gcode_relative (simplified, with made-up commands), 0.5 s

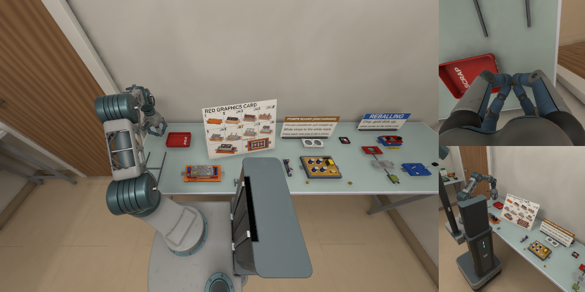R 315 -542 74, 0 0 -100, 56 -83 1, 10, tips 0 -13 157, 14 0 158, 0 16 157, -15 0 157. Base. Head -90 52. Camera -60 87 747, 0 -62 -79, -100 0 0

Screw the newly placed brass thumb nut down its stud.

G91 G1 X-5.0 Y-7.1 Z7.2 A0.0 B0.0 C-4.4 S0.0
